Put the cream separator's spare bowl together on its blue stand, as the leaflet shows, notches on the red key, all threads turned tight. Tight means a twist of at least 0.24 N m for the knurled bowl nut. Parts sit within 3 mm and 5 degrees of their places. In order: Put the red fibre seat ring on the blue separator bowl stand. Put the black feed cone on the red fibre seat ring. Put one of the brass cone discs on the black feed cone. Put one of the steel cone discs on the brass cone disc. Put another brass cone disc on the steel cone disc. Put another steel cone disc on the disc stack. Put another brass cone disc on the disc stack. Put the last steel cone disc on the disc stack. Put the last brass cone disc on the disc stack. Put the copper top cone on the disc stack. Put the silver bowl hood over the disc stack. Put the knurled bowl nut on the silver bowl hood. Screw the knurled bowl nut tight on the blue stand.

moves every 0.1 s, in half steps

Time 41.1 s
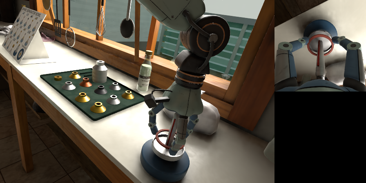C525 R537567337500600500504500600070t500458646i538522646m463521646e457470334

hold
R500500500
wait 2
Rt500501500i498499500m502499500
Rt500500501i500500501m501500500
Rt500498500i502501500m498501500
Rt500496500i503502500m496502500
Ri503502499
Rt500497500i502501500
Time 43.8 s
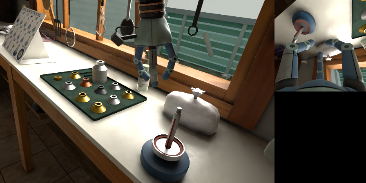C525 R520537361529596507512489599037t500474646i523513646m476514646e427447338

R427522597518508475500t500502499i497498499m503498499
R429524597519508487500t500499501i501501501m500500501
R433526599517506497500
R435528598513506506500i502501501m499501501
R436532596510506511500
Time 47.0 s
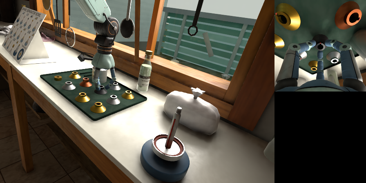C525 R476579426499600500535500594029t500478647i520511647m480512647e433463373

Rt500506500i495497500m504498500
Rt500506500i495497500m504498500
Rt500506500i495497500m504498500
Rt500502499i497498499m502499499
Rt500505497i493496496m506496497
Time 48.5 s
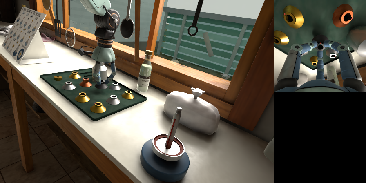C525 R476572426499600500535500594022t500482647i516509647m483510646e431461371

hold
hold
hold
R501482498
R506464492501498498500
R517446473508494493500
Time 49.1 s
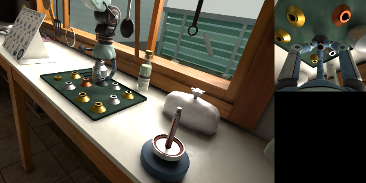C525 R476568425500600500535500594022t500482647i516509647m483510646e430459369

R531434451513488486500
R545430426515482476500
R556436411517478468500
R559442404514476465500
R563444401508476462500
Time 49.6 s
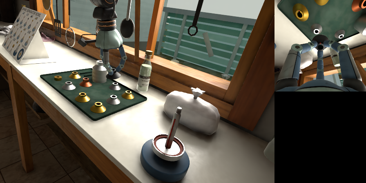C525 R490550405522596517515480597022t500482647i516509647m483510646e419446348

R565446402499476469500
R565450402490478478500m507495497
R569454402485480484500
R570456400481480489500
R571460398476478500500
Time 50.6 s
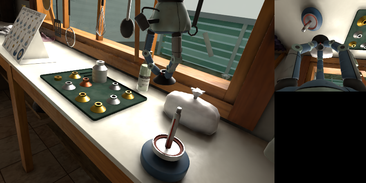C525 R528528350513599502468502595022t500482647i516509647m483509646e435452337

R555512424491486524500
R538532445495490515500
R520536472499494508500
R506530492
R501520498t500505498i495497498m505498498
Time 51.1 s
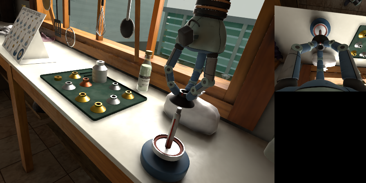C525 R536534337499600499460501592022t500482647i516509647m483509646e451463334

R500512500
hold
Ri495496498
R500500500
hold
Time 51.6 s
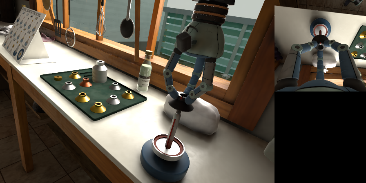C525 R536536337500600498460501592022t500482647i517510647m483510647e451464334

hold
R500514500
R500528500499502502500
R501532498
R503532499
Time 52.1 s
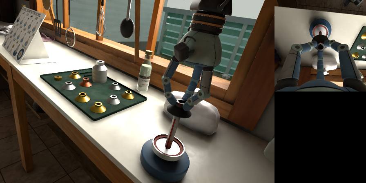C525 R537541337499600498461501592022t500482647i517510647m483510647e452465334

R500532500
R500530500
R500530500
R500530500
R500532500
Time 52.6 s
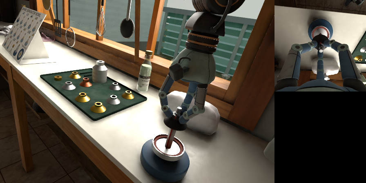C525 R537549337499600498461501592022t500482647i517510647m483510647e454466334

R500536500
R500546500
R500554500
R500552500
R500544500i494496497m504496498
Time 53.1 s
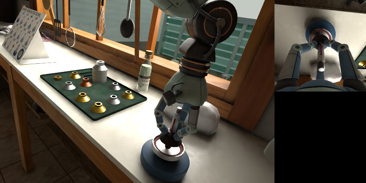C525 R537562337499600498461501592022t500482647i517510647m483510647e457470334

R500532500
R500520500
R500510500
R500506500
hold
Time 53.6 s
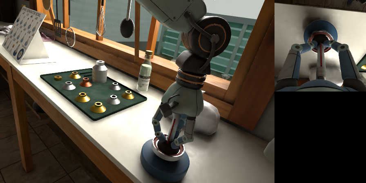C525 R537567337499600498461501592023t500481647i517510647m482510647e458471334

hold
Rt500502499i497498499m502498499
Rt500501500i500500501m501500500
Rt500498500i502501500m498501500
Rt500496500i504502500m496502500
Rt500494500i504503499m495503500
Rm497502500
Ri501501500m499501500
Rm501500500
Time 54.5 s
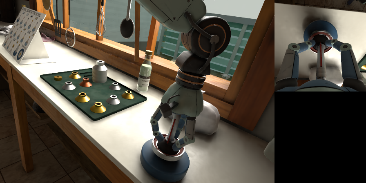C525 R537567337499600498461501592034t500475647i521513647m478513647e458471334

R500492500t500497500i502501500m498501500
R500476500
R500452500
R500428500
R500406500500502500500
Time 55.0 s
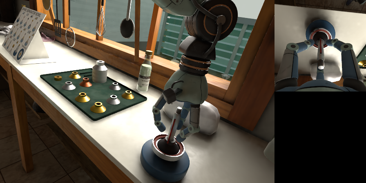C525 R537557337499600498461501592038t500472647i523514647m476514647e455468334

R502392501500508500500
R495398506499516497500
R482418516501524494500
R463452534504530486500
R440486554506536477500
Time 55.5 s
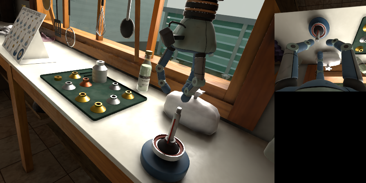C525 R533534341505600499478502598039t500472647i523514647m476514647e444458335

R424510566511540472500
R415520571517542468500
R414528573521544472500
R412534577527546479500
R415542576525546494500
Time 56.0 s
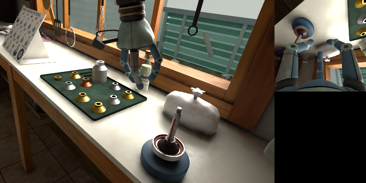C525 R511540360532594508518486597039t500472647i523514647m476514647e416443337

R418550575521548512500
R424558571514548526500
R429562569506546536500
R434564567500544538500
R439564562495544535500
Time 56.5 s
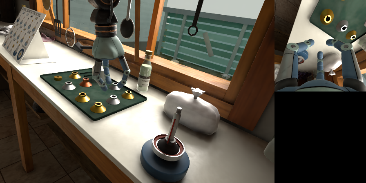C525 R489556380514599506561486578039t500472647i523514647m476514647e418445343

R448562551494536528500
R462562535494526517500
R477552520496514509500
R490540508498506504500
R497524501
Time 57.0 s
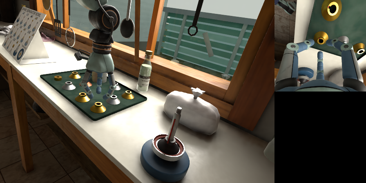C525 R480571388500600499577500563039t500472647i523514647m476514647e427451352

R500512500502500501500
R500506500
hold
hold
R501500498
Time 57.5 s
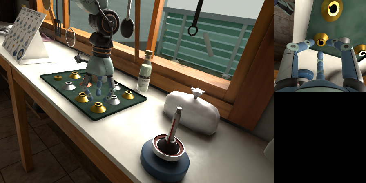C525 R480573388500600500577500563039t500472647i523514647m476514647e428451352

hold
R500500500
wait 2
R504516502
R505530502
R505534502
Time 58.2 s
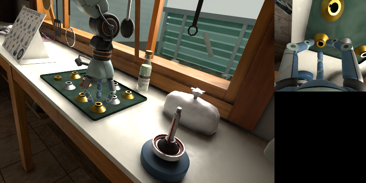C525 R481576389500600500577500563039t500472647i523514647m476514647e431453353

R502530501
R500518500
hold
hold
R500500500t500507500i495497500m505498500
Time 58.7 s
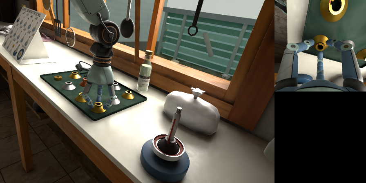C525 R481580389500600500577500563038t500473647i523514647m476513647e433454355

hold
Rt500507499i495497500m505497500
Rt500507500i495497500m505497500
Rt500506500i495497500m505497500
Rt500501499i498498499m501499499
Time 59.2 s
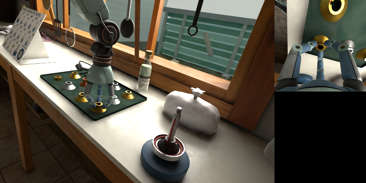C525 R481580389500600500577500563025t500481647i518511648m482511647e433454355

Rt500504497i494496496m506496497
Rt500506496i491494495m508495495
Ri492496496m508496496
R500500500
R500498500i493496497
R500494500m507496497
R500490500
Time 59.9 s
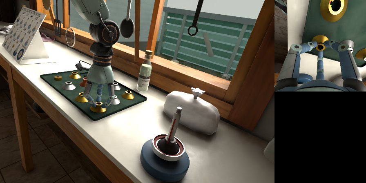C525 R481579389500600500577500563022t500482646i517510646m483510646e432454354

R500482500
R500474500
R500474500
R500480500
R502488501
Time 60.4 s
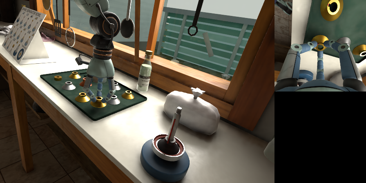C525 R481574389500600500577500563022t500482646i517510646m483510646e430452353

R502496501
hold
hold
R501482498501498498500
R504462495502496496500
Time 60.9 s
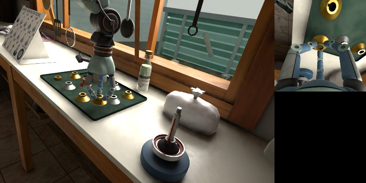C525 R481570389501600501577499564022t500482646i517510646m483510646e428451352

R517440481504490491500
R535426466507482484500
R554422445510474474500
R568426432509470465500
R575430427503468464500
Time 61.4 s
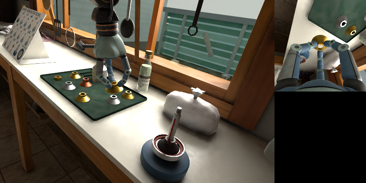C525 R495551375522597511558478578022t500482646i517510646m483510646e416444340

R579434424494470469500
R584438422489470482500
R587442421484470497500
R590448418483468514500
R593456417483468527500
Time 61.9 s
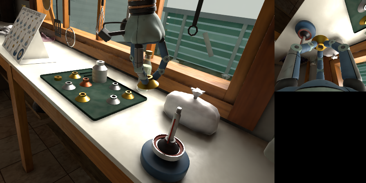C525 R518534353523597507531486594022t500482646i517510646m483510646e421445336

R592468419488470532500
R586478423493472530500
R568500439496478523500
R545522459498486514500
R523530480499492506500
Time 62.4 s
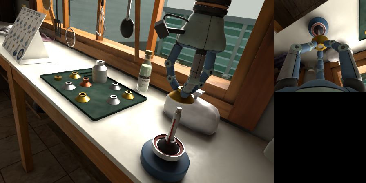C525 R536533337500600505513495599022t500482646i517510646m483510646e449462332

R507528494
R500520500
R499512502
hold
hold
hold
